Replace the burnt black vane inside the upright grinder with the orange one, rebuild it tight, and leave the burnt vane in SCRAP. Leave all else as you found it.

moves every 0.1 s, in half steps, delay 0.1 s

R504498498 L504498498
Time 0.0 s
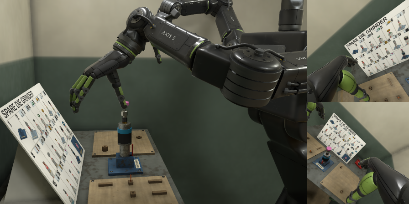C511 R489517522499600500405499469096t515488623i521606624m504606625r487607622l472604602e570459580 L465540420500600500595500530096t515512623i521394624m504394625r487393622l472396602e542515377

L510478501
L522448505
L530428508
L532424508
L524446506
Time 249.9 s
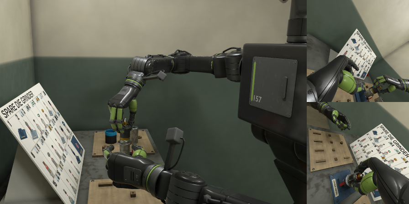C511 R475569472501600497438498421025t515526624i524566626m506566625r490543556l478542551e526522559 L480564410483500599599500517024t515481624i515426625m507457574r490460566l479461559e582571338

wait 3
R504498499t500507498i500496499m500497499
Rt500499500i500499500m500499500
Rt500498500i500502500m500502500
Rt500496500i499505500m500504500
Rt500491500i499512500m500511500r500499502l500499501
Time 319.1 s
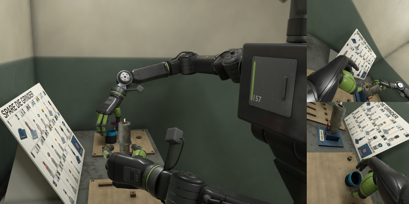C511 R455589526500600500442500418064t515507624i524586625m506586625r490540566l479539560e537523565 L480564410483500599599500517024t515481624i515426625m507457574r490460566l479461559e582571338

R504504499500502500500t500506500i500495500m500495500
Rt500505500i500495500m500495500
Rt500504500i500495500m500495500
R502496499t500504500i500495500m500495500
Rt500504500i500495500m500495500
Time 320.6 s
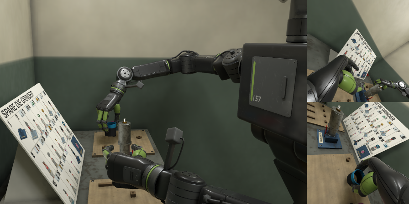C511 R455582526500600500442500419039t515519624i524574625m506573625r490540562l479539555e538522566 L480564410483500599599500517024t515481624i515426625m507457574r490460566l479461559e582571338

R509414475
R515406462r500501497l500501498
R520404449
R525414438
R527430429r499501499l500501499
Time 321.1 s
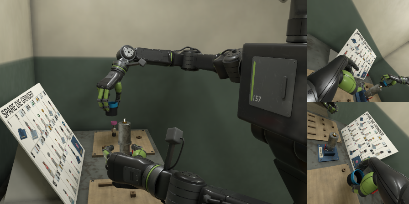C511 R458559518500600500442500419039t515519624i524573626m506573625r490541558l479540552e539519566 L480564410483500599599500517024t515481624i515426625m507457574r490460566l479461559e582571338

R532450418e477502490
R536470408e475500486 Le498498501
R540486400r500501499l500501499e469506482
R542494395e461510477
R543498392e453510469
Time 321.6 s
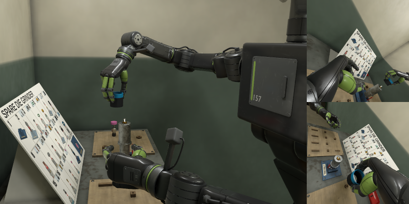C511 R466548494500600500442500419039t515519624i524573626m506573625r490542557l478541551e532520563 L480564410483500599599500517024t515481624i515426625m507457574r490460566l479461559e582571338

R541498398
R529508428
R517518463
R509514486
hold
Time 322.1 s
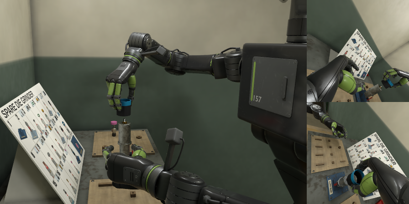C511 R474550473500600501442500419039t515519624i524573626m506573625r490542556l478542551e523523556 L480564410483500599599500517024t515481624i515426625m507457574r490460566l479461559e582571338

hold
hold
R506504498497500499500
R506512498
R506518500499500498500
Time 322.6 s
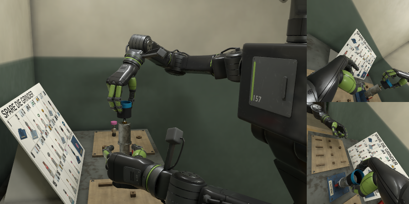C511 R475551472500600499442500419039t515519624i524573626m506573625r490542556l478542551e523523557 L480564410483500599599500517024t515481624i515426625m507457574r490460566l479461559e582571338

R504518500
R504510499
R504502499
hold
R502498499
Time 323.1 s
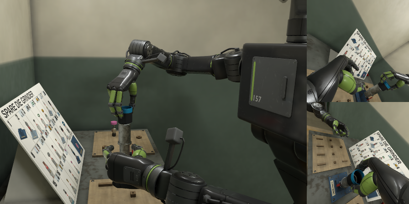C511 R475555472501600499442500419039t515519624i524573626m506573625r490542556l478542551e524524557 L480564410483500599599500517024t515481624i515426625m507457574r490460566l479461559e582571338

hold
hold
hold
R502496499t500515497
hold
R502498499
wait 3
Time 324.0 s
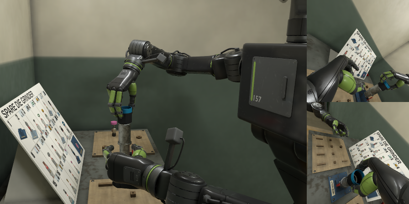C511 R475555472501600499442500419039t514519624i524573626m506573625r490542556l478542551e524524557 L480564410483500599599500517024t515481624i515426625m507457574r490460566l479461559e582571338

R502502499
R502506499
R504508499
R504508499
R504508499
R504508499
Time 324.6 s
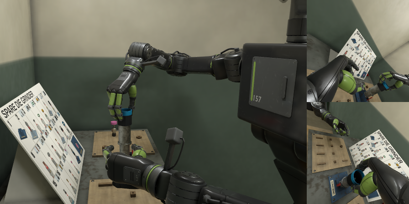C511 R475557472501600499442500419039t514519624i524573626m506573625r490542556l478542551e524524557 L480564410483500599599500517024t515481624i515426625m507457574r490460566l479461559e582571338

R502508499
R502508499
R502508499
R504508499
R504508499
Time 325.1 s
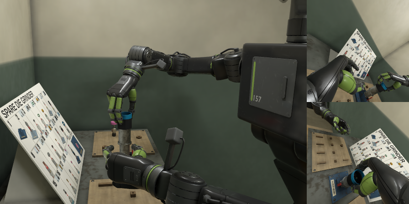C511 R475560472501600499442500419039t514519624i524573626m506573625r490542556l478542551e524525558 L480564410483500599599500517024t515481624i515426625m507457574r490460566l479461559e582571338

R504508499
R502508499
R502508499
R502508499
R504508499
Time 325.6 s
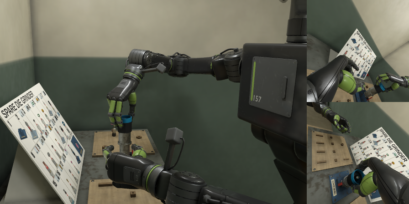C511 R475563472501600499442500419039t514519624i524573626m506573625r490542556l478542551e525526558 L480564410483500599599500517024t515481624i515426625m507457574r490460566l479461559e582571338

R504508499
R502508499
R502508499
R504508499t502514498
R504506499
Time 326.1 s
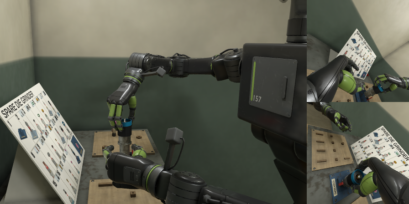C511 R475566472501600499442500419039t514519624i524573626m506573625r490542556l478542551e525526558 L480564410483500599599500517024t515481624i515426625m507457574r490460566l479461559e582571338

R502506499
R502508499
R504508499
R504508500
R503508501
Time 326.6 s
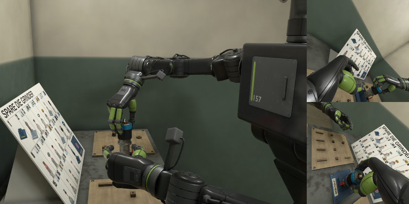C511 R475569472501600499442500419039t515519624i524573626m506573625r490542556l478542551e525527558 L480564410483500599599500517024t515481624i515426625m507457574r490460566l479461559e582571338

R502510499
R504510499
R504508499
R502506499
R502504499
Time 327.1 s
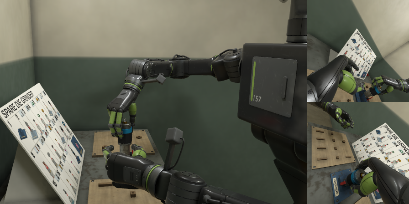C511 R475572472501600499442500419039t515519624i524573626m506573625r490542556l478542551e526528558 L480564410483500599599500517024t515481624i515426625m507457574r490460566l479461559e582571338

Rt501515497m500494499
R502498499
hold
hold
R504498499
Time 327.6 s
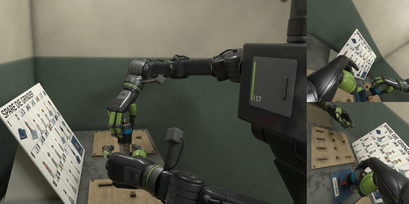C511 R475572472501600499442500419039t515519624i524573626m506573626r490542556l478542551e525528558 L480564410483500599599500517024t515481624i515426625m507457574r490460566l479461559e582571338

hold
hold
hold
hold
hold
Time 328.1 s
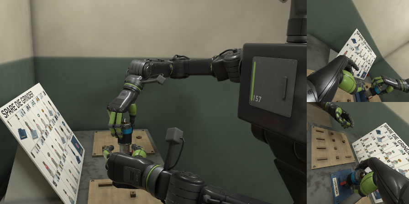C511 R475572472501600499442500419039t515519624i524573626m506573626r490542556l478542551e525528558 L480564410483500599599500517024t515481624i515426625m507457574r490460566l479461559e582571338

Rt500507499i500496499m500497499
Rt500499500i500499500m500499500
Rt500498500i500502500m500502500
Rt500496500i500504500m500504500
Rt500491500i499512500m500512500r500499502l500499501
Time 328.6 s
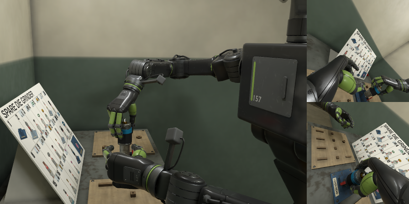C511 R475572472501600499442500419043t515516624i524575626m506574626r490542556l478542551e525528558 L480564410483500599599500517024t515481624i515426625m507457574r490460566l479461559e582571338

Rr500497503l501497503
R502496499t500496500i500506500m500507500r500499506l500499504
Rm500501500r500499504l500499503
Rr500500503l500501504
Rr500500502l501499504
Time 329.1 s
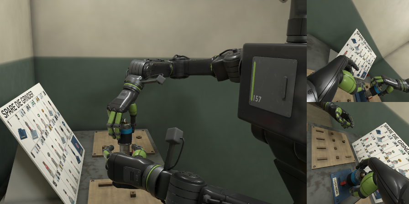C511 R475572472501600499442500419060t515509624i524585626m506585626r490540562l478540555e525528558 L480564410483500599599500517024t515481624i515426625m507457574r490460566l479461559e582571338

Rr500500502l501499504
Rr500500502
Rr500500502
Rr500500502
hold
R504478499
R504440499
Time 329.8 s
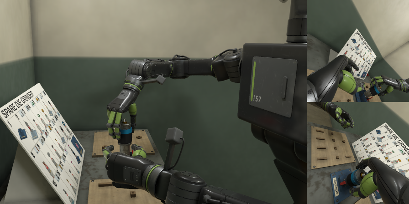C511 R475572472501600499442500419060t515509624i524585626m506584626r490540566l479539560e525528558 L480564410483500599599500517024t515481624i515426625m507457574r490460566l479461559e582571338

R503416501t500505500i500496500m500495500
R501414504
R493438526500504500500t500505500i500496500m500495500
R483474561500512500500t500504500i500495500m500496500
R477498589500518500500t500501500i500499499m500498499
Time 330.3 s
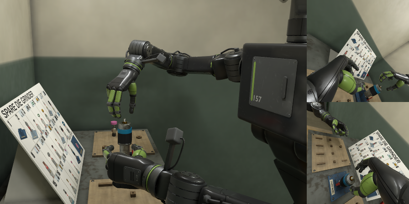C511 R474554475501600499441500420051t515514624i524581626m506580626r490540566l479539560e525524558 L480564410483500599599500517024t515481624i515426625m507457574r490460566l479461559e582571338

R475508600500520500500t500506500i499497500m500496499r500500499l500500499
R475510600501522502500t500502500i500498500m500498500r500501500l500501500
R475512598503522501500t501507499i500495499m500496499r500500499l500500499
R475512598502520499500t500499500i500499500m500501500r500500501l500500501
R475512598502520499500
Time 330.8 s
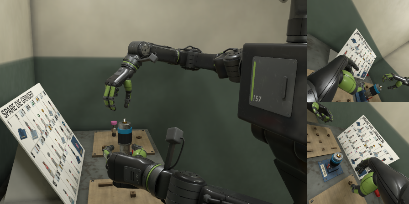C511 R467556501500600499426500432041t515519624i524576625m506575625r490540565l479539559e541518567 L480564410483500599599500517024t515481624i515426625m507457574r490460566l479461559e582571338

R474512601503520501500
R474512601501520502500
R475510600501520502500
R475510598503520501500
R478522586503518501500
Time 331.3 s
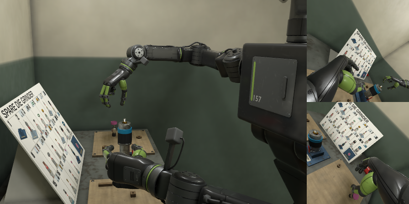C511 R459560530500600499415500448043t515518624i524576626m506576625r490540566l478539560e549514570 L480564410483500599599500517024t515481624i515426625m507457574r490460566l479461559e582571338

R483538569503516501500
R490560545501510502500
R499584518500504500500
R501572504
R502534499
